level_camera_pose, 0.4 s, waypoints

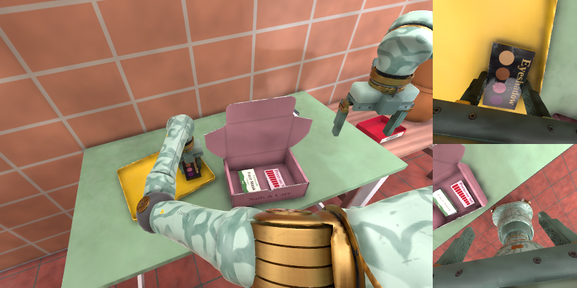R 336 355 399, 0 100 0, 100 0 -8, 110. L -145 623 532, 1 100 1, 95 -1 31, 58. Base. Camera 1420, -5 68 73, 100 7 0
R584589350500600500600500492110 L464656383501600501595499531058 B500500500

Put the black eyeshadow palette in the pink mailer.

L461638380500600501596499529054
